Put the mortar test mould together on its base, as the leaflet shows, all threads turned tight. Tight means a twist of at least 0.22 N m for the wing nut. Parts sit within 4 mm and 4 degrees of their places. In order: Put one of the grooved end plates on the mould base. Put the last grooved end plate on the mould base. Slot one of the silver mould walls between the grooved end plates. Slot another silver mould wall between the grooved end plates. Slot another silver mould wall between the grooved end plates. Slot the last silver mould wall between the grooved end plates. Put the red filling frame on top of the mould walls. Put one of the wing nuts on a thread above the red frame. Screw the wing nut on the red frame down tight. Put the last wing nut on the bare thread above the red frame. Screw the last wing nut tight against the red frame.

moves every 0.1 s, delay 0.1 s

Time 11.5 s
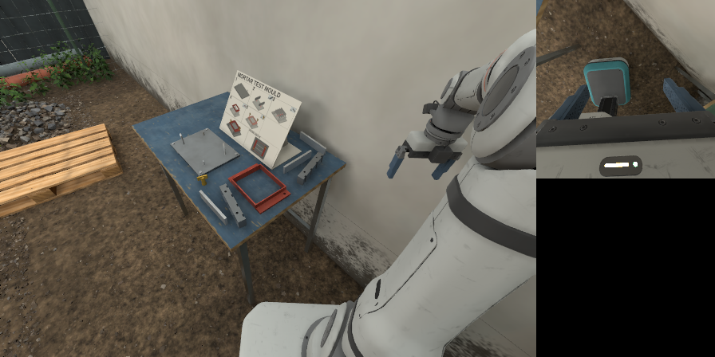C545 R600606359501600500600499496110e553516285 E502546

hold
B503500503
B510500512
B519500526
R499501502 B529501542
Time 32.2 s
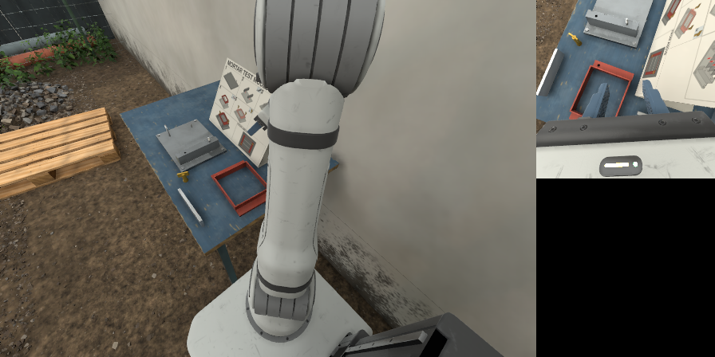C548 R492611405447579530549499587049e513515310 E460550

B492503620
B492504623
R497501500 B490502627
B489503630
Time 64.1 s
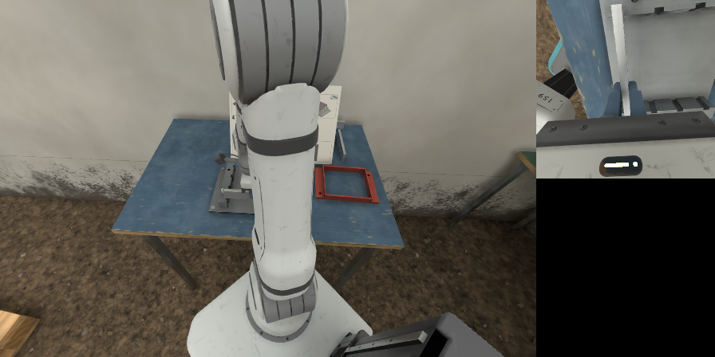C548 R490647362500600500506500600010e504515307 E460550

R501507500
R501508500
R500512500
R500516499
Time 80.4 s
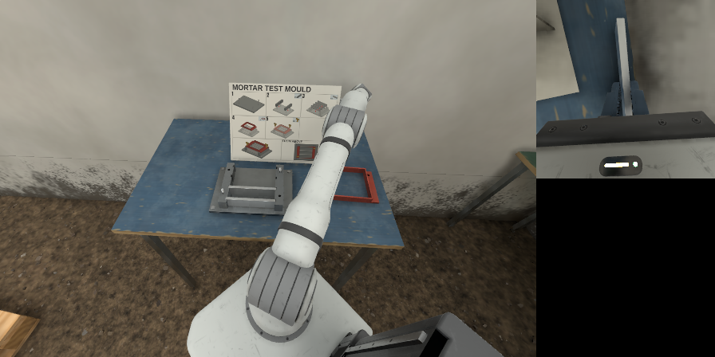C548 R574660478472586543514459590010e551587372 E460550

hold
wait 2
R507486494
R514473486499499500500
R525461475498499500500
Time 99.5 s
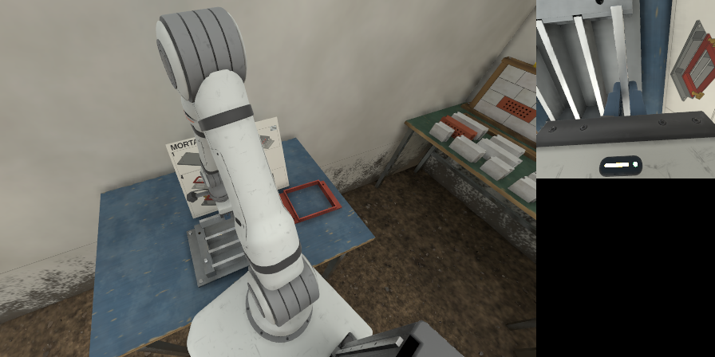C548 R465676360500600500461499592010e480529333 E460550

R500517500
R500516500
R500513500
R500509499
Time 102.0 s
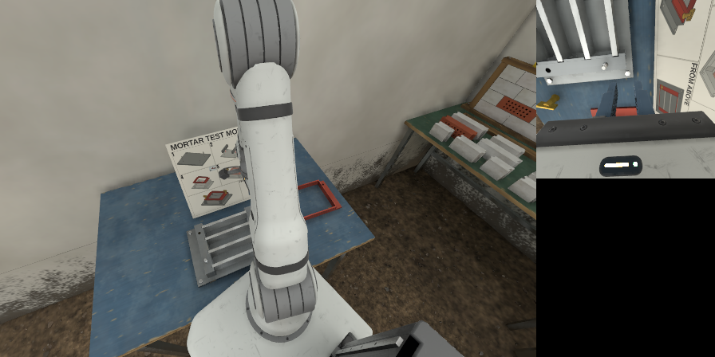C548 R494665377500600500463500593024e501525333 E460550

R552503532500501500500
R552503531
R551504531501501499500
R551504531
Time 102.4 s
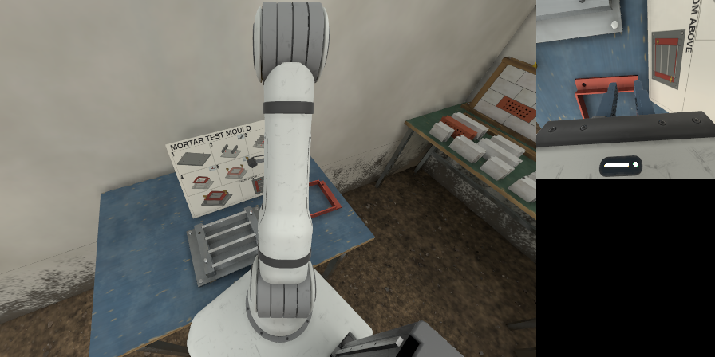C548 R515666390499600500464500593024e512529340 E460550

R551506531500501499500
R549508530
R540514524500501500500
R528518517
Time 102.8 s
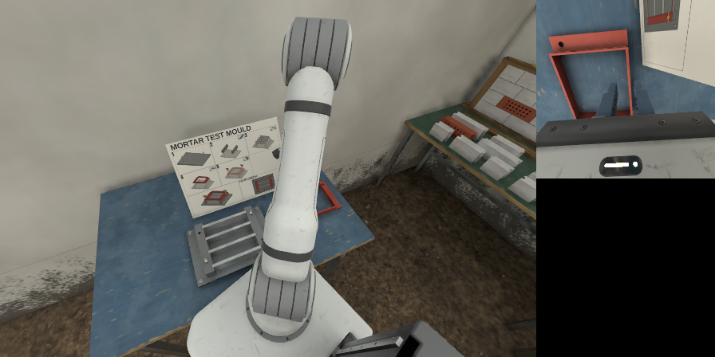C548 R535670401499600499465500594024e523536348 E460550

R515514509
hold
hold
hold
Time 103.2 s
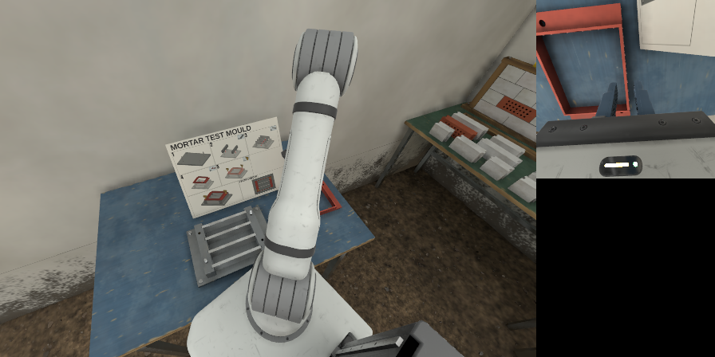C548 R539673403499600500465500594024e526539351 E460550

hold
R500516500
R500532499
R500539500
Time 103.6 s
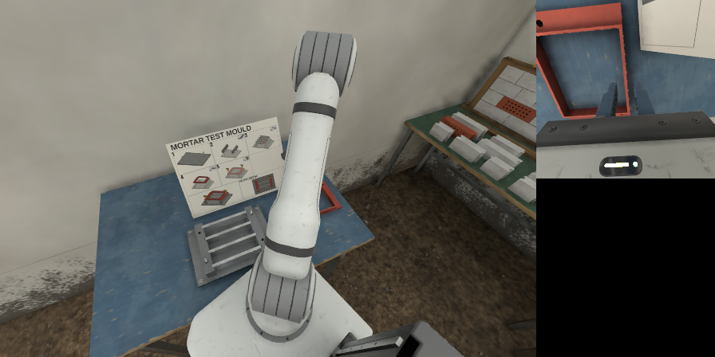C548 R539679403499600500465500594024e527543355 E460550

R500532501
R500522500501500499500
R500513499501500499476
R500506499
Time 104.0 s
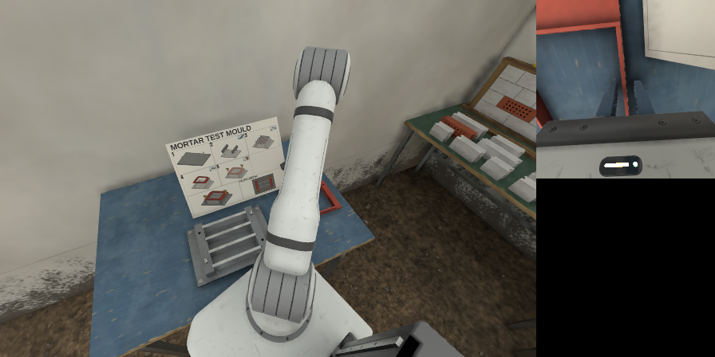C548 R539690403500600500465500594024e528549360 E460550

R500502500
hold
hold
hold
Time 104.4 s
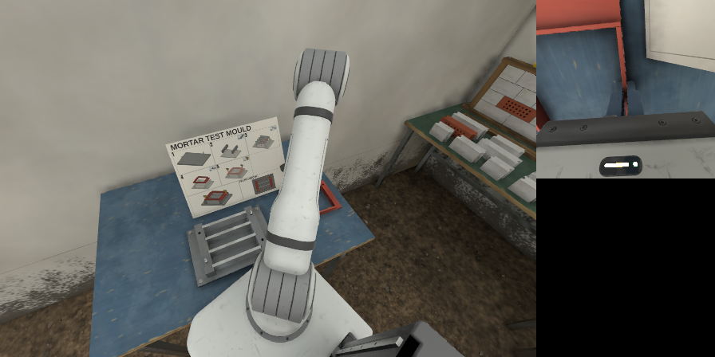C548 R539690403500600500465500594005e528549361 E460550

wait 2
R499482500
R497463498
R488449492
R476448484499499500500
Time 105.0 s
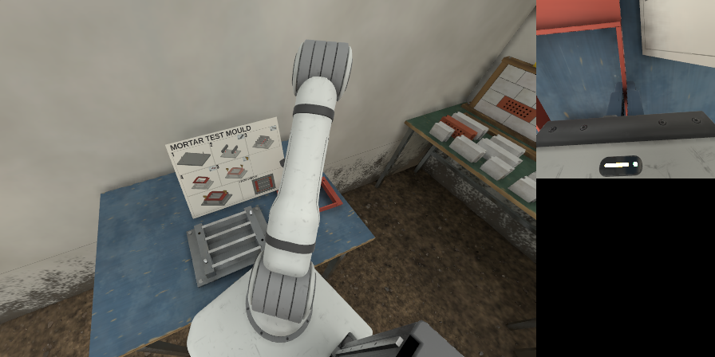C548 R537678402500600501465499594005e525541353 E460550

R463457478
R454469472499499500500
R449480469499499500500
R447486468
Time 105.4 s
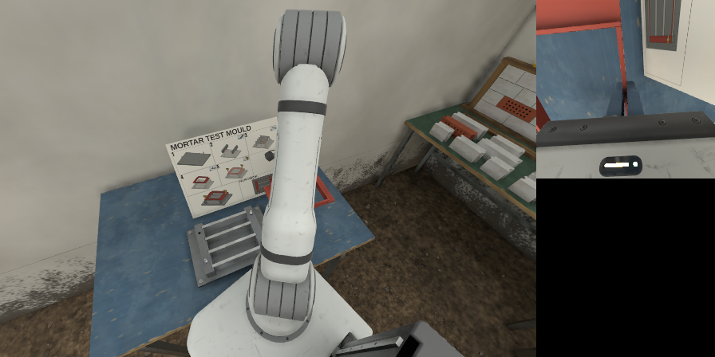C548 R519664392500600501464499593005e514529340 E460550

R446489467499498500500
R446490466
R446490467
R446490467
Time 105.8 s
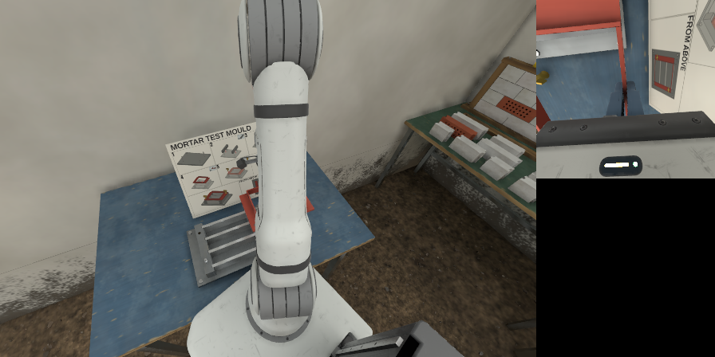C548 R497660379500600501463499593005e503523329 E460550

R445490467499499500500
R445491467499498500500
R446496467
R448504469
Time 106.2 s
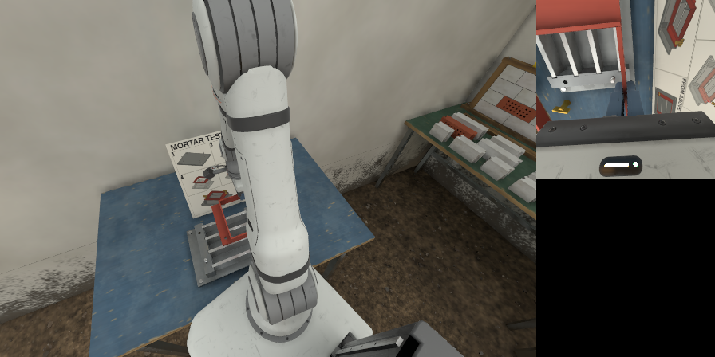C548 R475657365500600501462499592005e494520320 E460550

R460518475
R474529484
R488526493
R496516498499499500500
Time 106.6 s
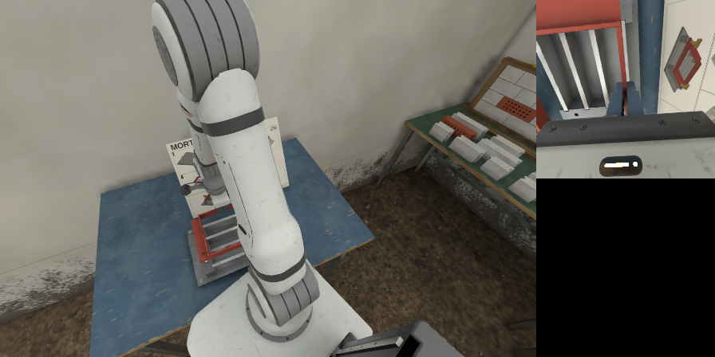C549 R462666358500600501461499592005e484524324 E460550

R500506499
hold
R500500500
hold
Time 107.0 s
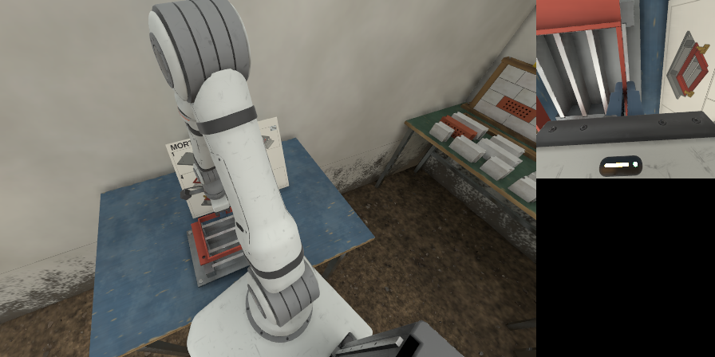C548 R462668358500600501461499592005e483525326 E460550

R500499499498500499500
hold
hold
R500502500
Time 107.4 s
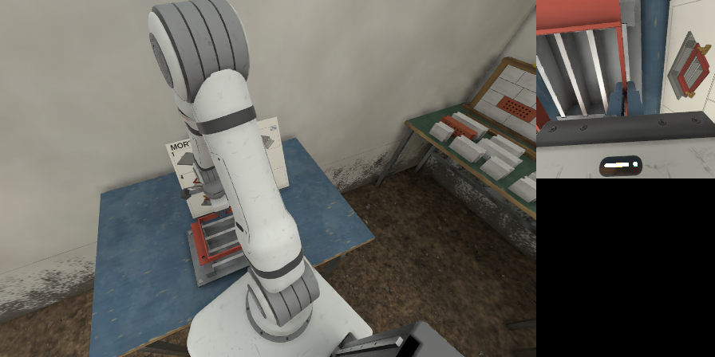C548 R462668358500600500461500592005e483525326 E460550

R500505500
R500507500
R500507500
R500507500
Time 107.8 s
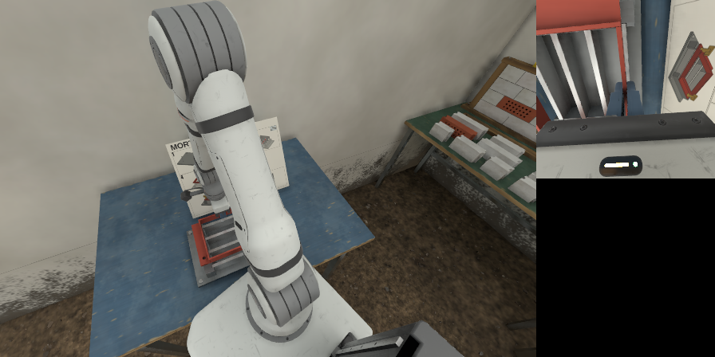C548 R462672358500600500461500592005e481527328 E460550

R500507500
R500508499
R499507499
R500504499
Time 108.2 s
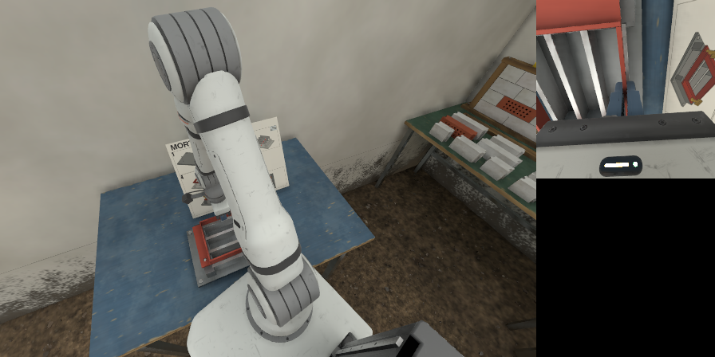C548 R462675358500600500461500592005e479529331 E460550

R501501499
R502500500
hold
R500499501
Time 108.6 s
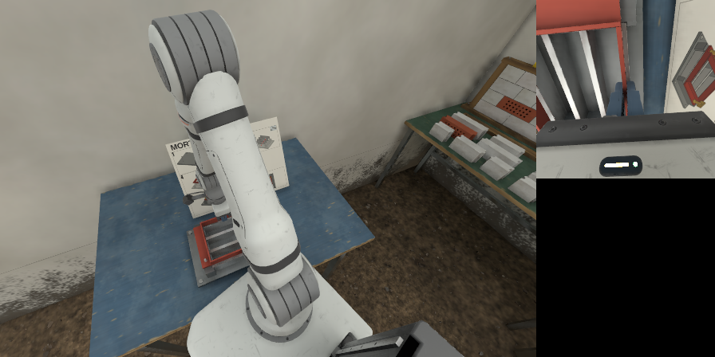C548 R462676358500600500461500592005e479529332 E460550

R499499501
R499500500
R499500498
R500501499
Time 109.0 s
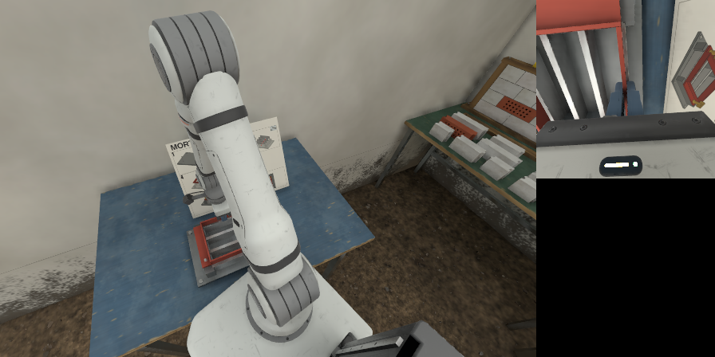C548 R462676358500600500461500592005e478530332 E460550

R501501499
R501503500
R500505500
R500504500
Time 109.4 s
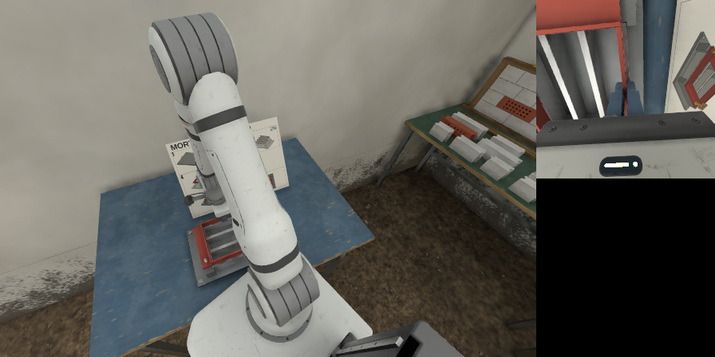C548 R462677358500600500461500592005e478530334 E460550

hold
hold
R500503499500500500514
hold
hold
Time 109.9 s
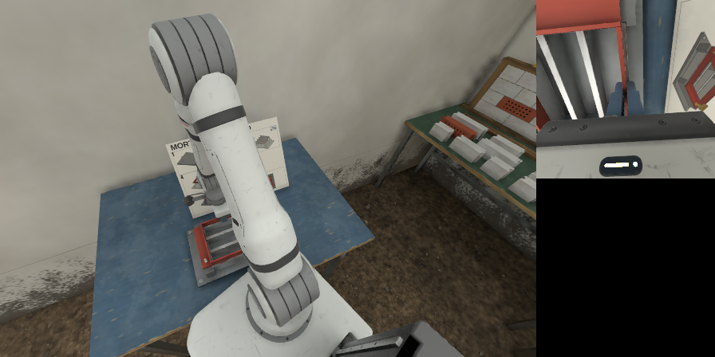C548 R462678358500600501461499592012e477531334 E460550

hold
R501499500
hold
hold
